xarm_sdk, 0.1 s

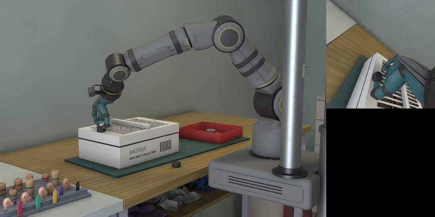R 475 316 119, 0 0 -100, 93 -36 0, 23, tips 12 15 91, 13 64 92, 5 36 60. Base. Camera -517 1225 385, 63 -76 -15, -77 -63 -1
arm.set_servo_cartesian([475.5, 315.9, 119.0, 179.9, 0.2, 69.2])
arm.set_gripper_position(238)
arm.move_thumb(12.1, 14.9, 91.0)
arm.move_index(13.5, 64.1, 91.6)
arm.move_middle(5.3, 36.1, 60.1)
base.move(0.0, 0.0, 0.0)

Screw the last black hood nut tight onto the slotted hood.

arm.set_servo_cartesian([475.0, 315.5, 137.5, 179.9, 0.2, 69.2])
arm.set_gripper_position(245)
arm.move_thumb(13.6, 15.0, 91.0)
arm.move_index(14.0, 64.1, 91.7)
arm.move_middle(5.3, 36.5, 61.8)
